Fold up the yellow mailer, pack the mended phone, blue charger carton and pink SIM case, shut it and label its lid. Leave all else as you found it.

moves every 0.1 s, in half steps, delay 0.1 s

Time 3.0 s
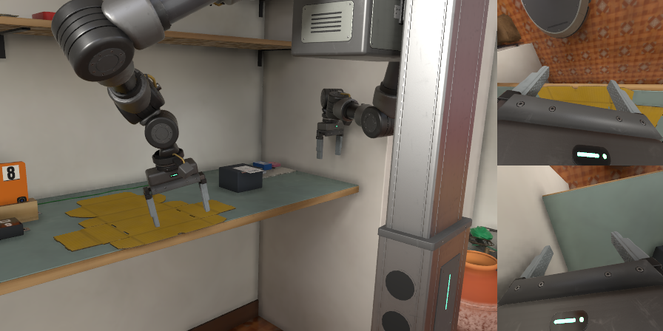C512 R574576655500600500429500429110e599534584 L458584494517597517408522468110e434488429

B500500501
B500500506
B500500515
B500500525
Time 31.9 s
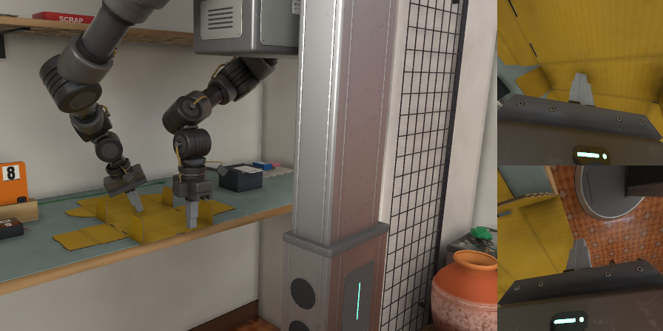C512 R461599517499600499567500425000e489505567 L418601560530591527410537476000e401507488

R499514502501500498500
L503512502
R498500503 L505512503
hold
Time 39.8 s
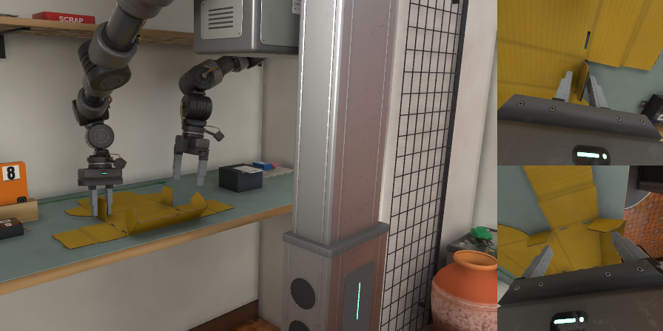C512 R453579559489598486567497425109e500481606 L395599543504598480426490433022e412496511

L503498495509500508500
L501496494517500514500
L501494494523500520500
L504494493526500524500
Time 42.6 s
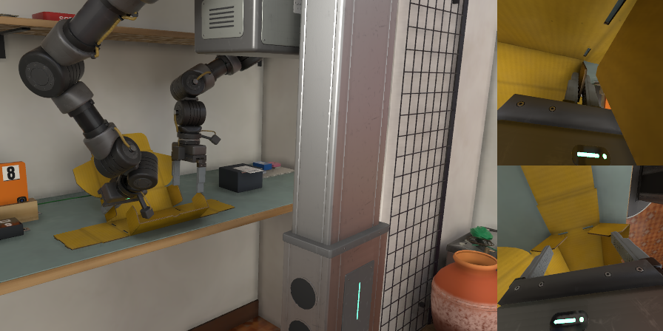C512 R453583559497600493568497426110e494483599 L400594537441564550432495427016e393499484

L515508486485504482500
L518508480482504478500
L521508480480504475500
L521508480478504474500
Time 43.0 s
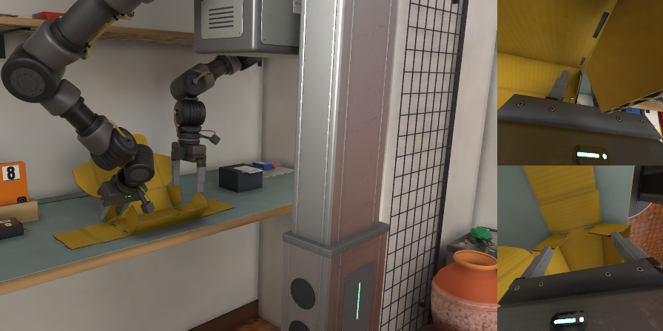C512 R453583559496600494568498426110e494483599 L404596533452577543430496429042e389500472

L519508479480504475500
L519508479481504477500
L517506482481504480500
L513506485485502482500e500502500
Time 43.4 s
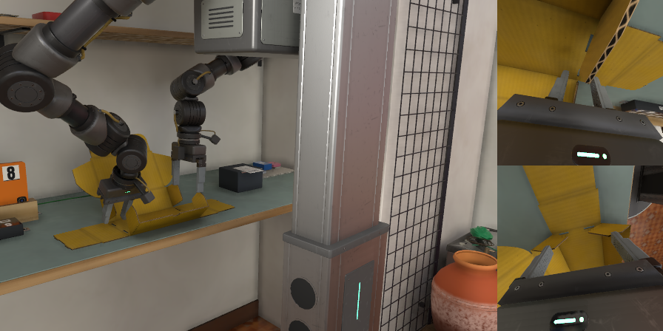C512 R453583559497600494568498426110e494483599 L408598528468589532428499431042e389504461

L510506487489502487500
L508504491492502491500
hold
hold
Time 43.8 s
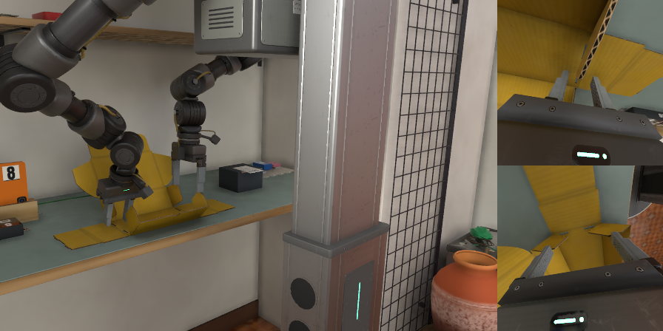C512 R453583560496600494568498426110e494483599 L410598526477594525427500432042e389504460

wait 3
L501500503
L500500504
hold
hold
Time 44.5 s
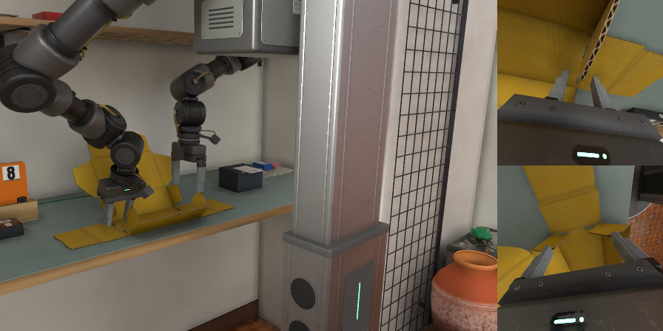C512 R453583560496600494568498426110e494483599 L410598526477594525427500432042e389504461

hold
R503516499498500499460
R502522501500500500460
R500526504500500500460
R499530506502500501460
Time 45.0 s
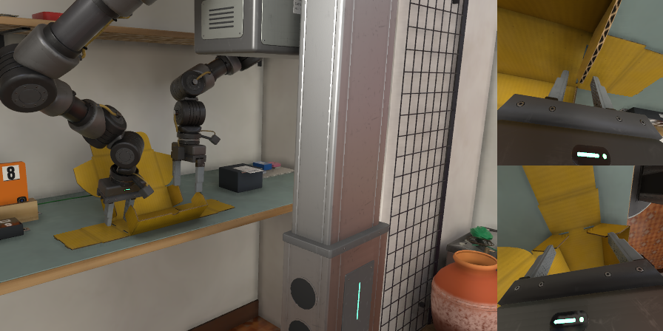C512 R452584560497600493568497426091e494483599 L410598526477594525427500432042e389504461

R498530503503500502460
R498530503503500502460
R498526503502500504471
R496520502
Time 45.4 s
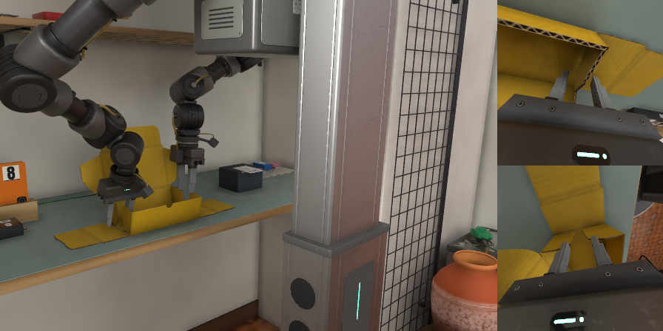C512 R451586561496600494568498426033e494485598 L410598526477594525427500432042e389504461

R496514500502500501500
R494512499
hold
R496512500
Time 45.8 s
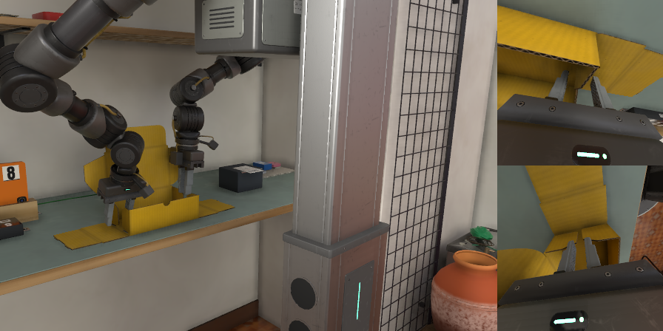C512 R450587561495600495568500426018e493485597 L410598526477594525427500432042e389504461

hold
L499502502
hold
hold
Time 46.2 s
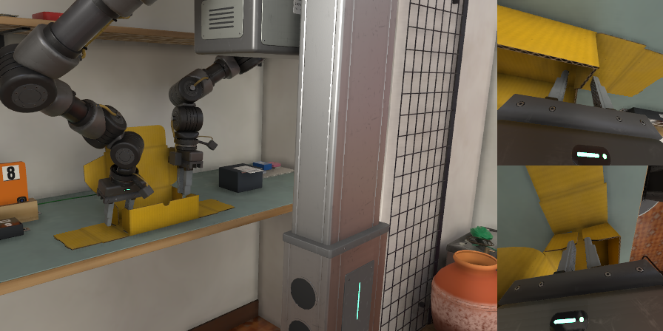C512 R450588560495600495568500426018e493486597 L410598526477594525427500432042e389504461

L499502502500500500495
hold
L499500502500500500495
hold
L498500499500500500495
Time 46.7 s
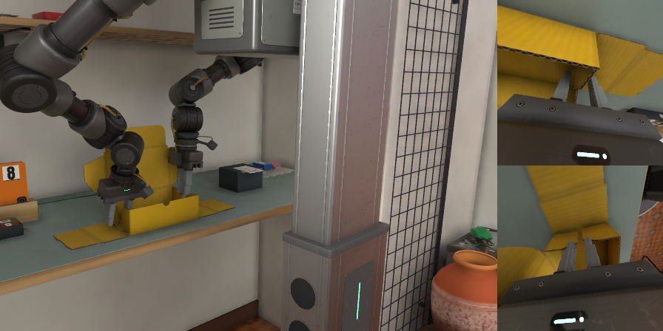C512 R450588560495600495568500426018e493486597 L410598526477594525426500432033e390504461

hold
L499502502498500499495
hold
L499502502500500500495
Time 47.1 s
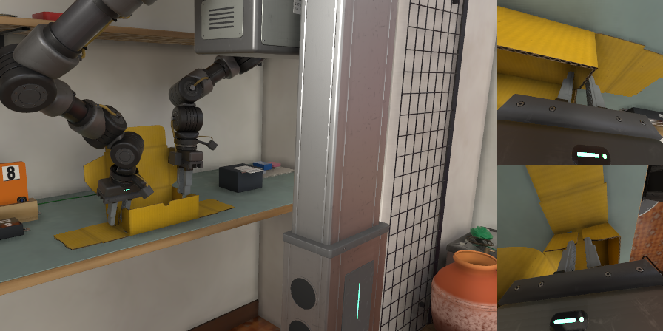C512 R450588560495600495568500426018e493486597 L410598526477594525427500432023e390504461

hold
L500500500500500500495
L499500502
L499502502500500500496
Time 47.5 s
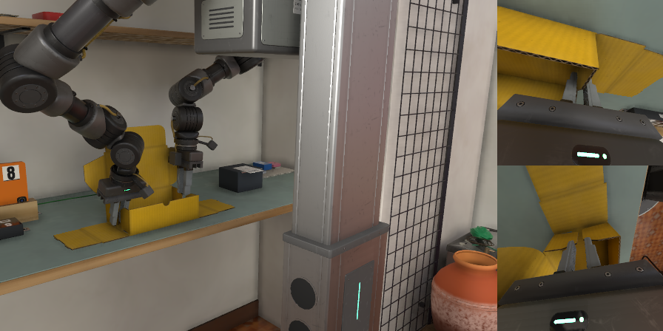C512 R450588560495600495568500426018e493486597 L410598526477594525426500432013e390504461

hold
L499500502500500500497
hold
L499500502500500500497
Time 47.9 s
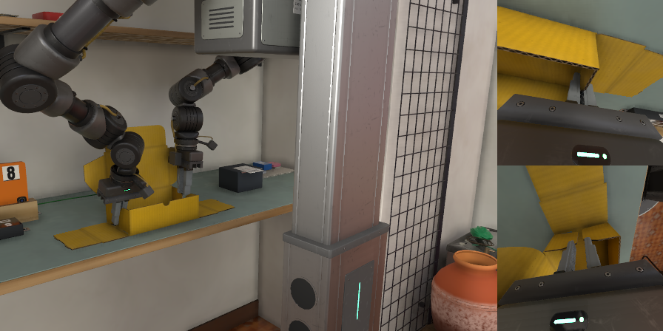C512 R450588560495600495568500426018e493486597 L410598526477594525427500432003e390504461

hold
hold
L499502502500500500504
L499504502
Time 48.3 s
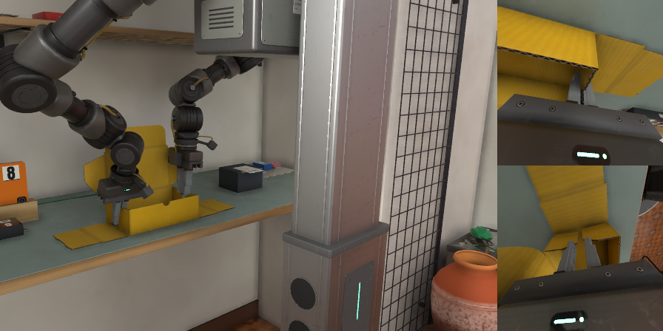C512 R450588560495600495568500426018e493486597 L410598526477594525426500432003e390504461

L499508502
hold
hold
R503490499497508501504e505490512
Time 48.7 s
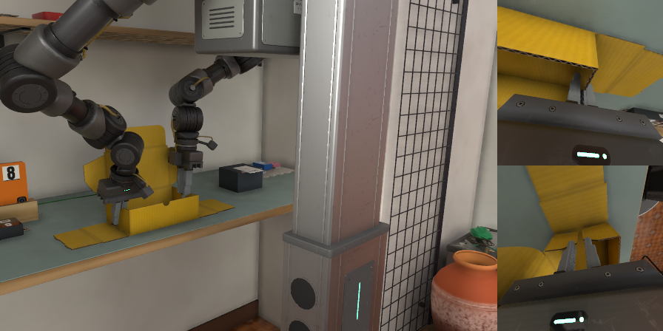C512 R450588560494600496568501426018e493486597 L410598526477594525426500432003e390504461

R507472499496518502500
R513468505495526501500
R520476514495530501500
R528486520496534500500
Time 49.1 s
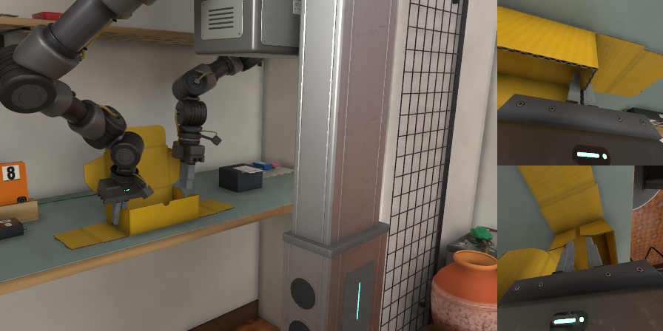C512 R452583561493600494557499418022e495484601 L410598526477594525426500432003e390504461

R533494523497536498500
R533500523495536497500
R534500526497536498500
R534500526498536496500
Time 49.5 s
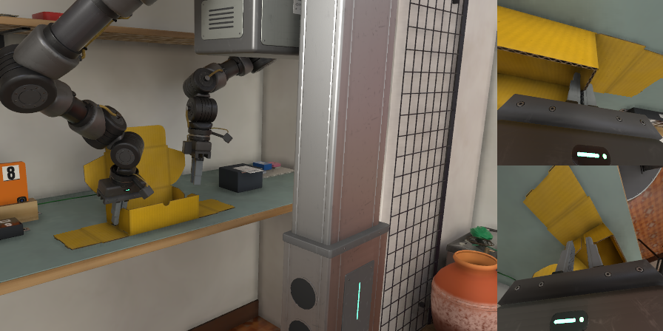C512 R459581566492599493533496406022e504485607 L410598526477594525426500432003e390504461

R534500524498536496500e535502523
R533500523497536498500e537500524
R532500525497538498500
R534500526498538496500
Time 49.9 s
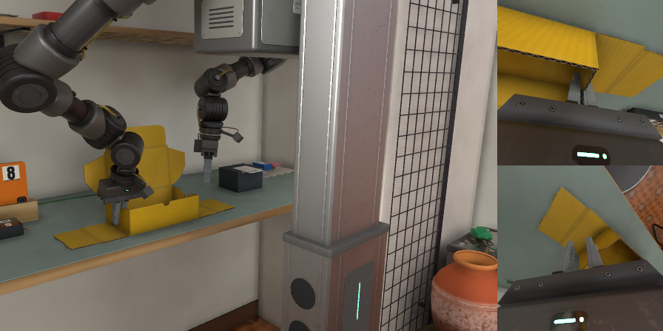C512 R466581571492599493506494400022e512486612 L410598526477594526426500432003e390504461

R534502526498536496500
R529508526498536496500
R525514528498536496500
R523522529500536496500
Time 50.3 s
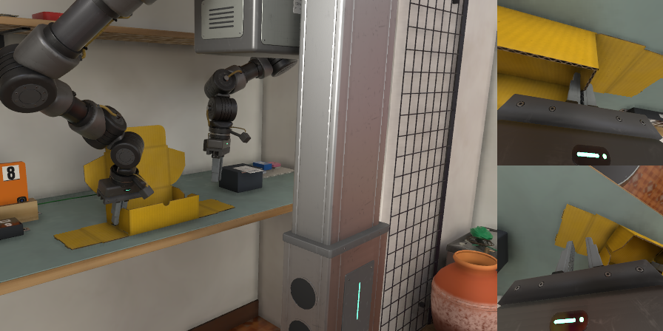C512 R473582576492600494478492403022e520487616 L410598526477594526426500432003e390504461

R522528531503536495500
R519528531503536495500
R519530531503536495500e514512499
R517532531503536495500
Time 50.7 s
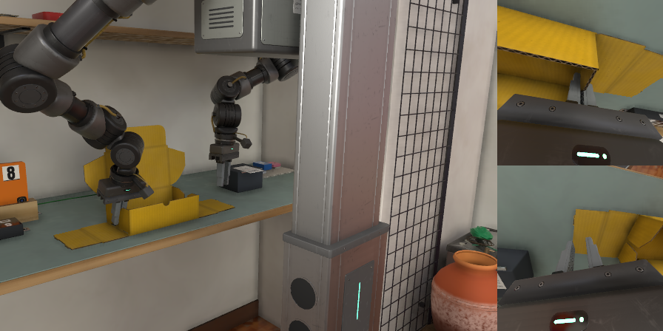C512 R478587583495600497452495412022e526490617 L410599526477594526427500432003e390504461

R515530530503536495500
R516532528501532494500
R516534525501528494500
R511540518502520497500
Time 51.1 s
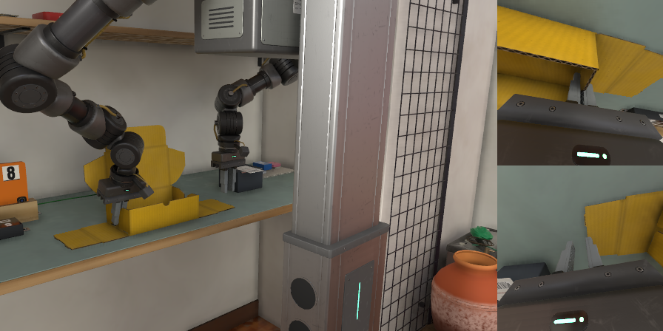C512 R482594589499600499432499427022e528494616 L410599526477594526427500432003e390504461

R505544507501510498500
R501536503500504500500
R499522502
R499510502
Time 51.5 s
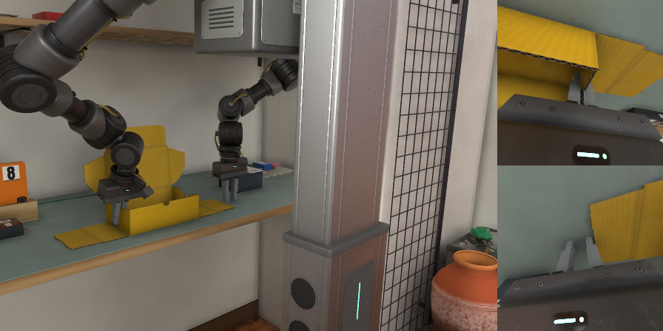C512 R483602590500600500426500432022e529498613 L410599526477594526427500432003e390504461

hold
hold
R492502493
R488500489
R490496490
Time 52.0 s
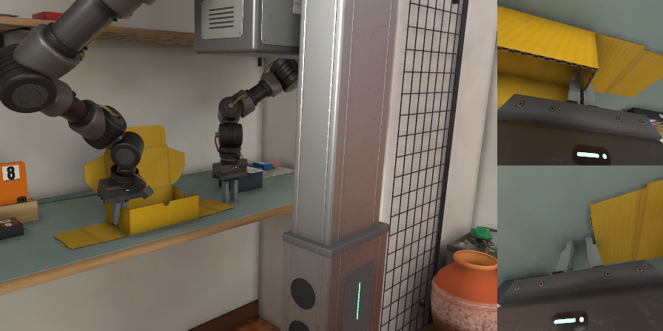C512 R482603590500600500427500432022e529499612 L410599526477594526426500432003e390504461

R495488497e494490506
R493478496499502502500
R490468494497502505500
R484460488492500509500
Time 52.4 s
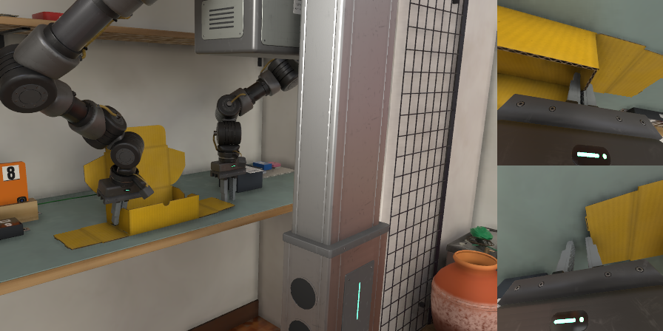C512 R482600589500600500426500432021e528498613 L410599526477594526426500432003e390504461

R477456480488498514500
R467456472484500516500
R460464466483500518500
R454488460486500517500
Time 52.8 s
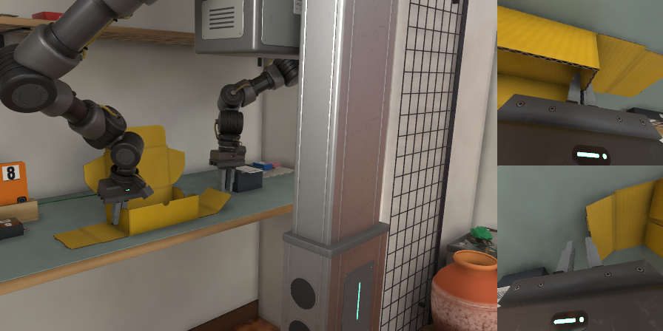C512 R479592586492599493427490433021e532494617 L410599526477594526426500432003e389504461

R452516459489500512500e488518484
R463552468491500508500e484532472 L501508503500500500504
R480562486494500506500e494534474
R492532493496500507500
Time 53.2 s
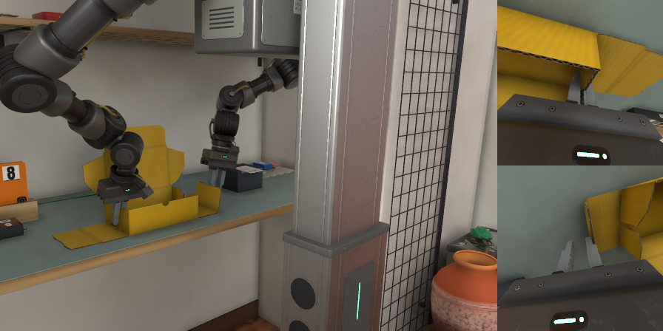C512 R470594579483597485428478434021e531498614 L410599526477594525427500432003e390504461

R491504492494500506500
R479462488493500508500
R472446477493500508500
R462444467 L500508500
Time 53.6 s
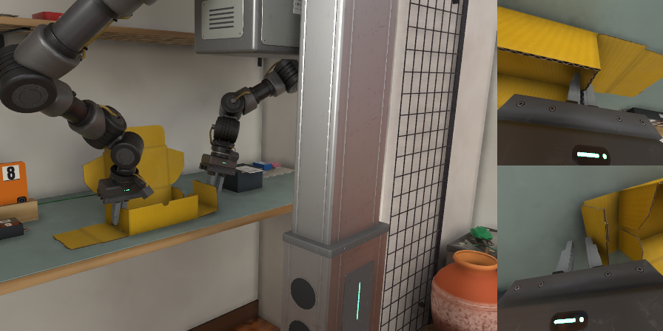C512 R468595577479596481429471435022e532499614 L410599526477594525427500432003e390504461

R452448459495500504500
R446460453494500506500e459492491
R446476453494500506500e461498484
R450490458e460504477
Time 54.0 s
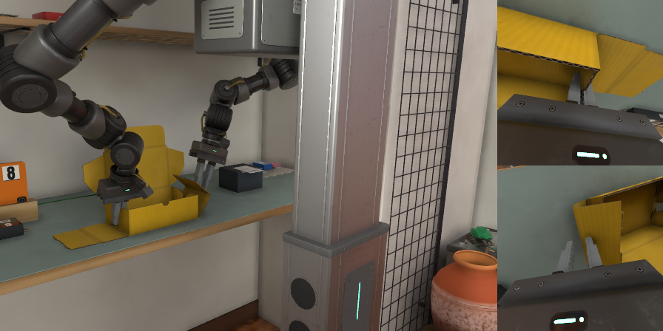C512 R459585568475594477431466436022e527497613 L410599526477594525427500432003e390504461

R458502465501500503500e460508473
R470512480512502500500
R481520496523506497500
R488522505525506496500
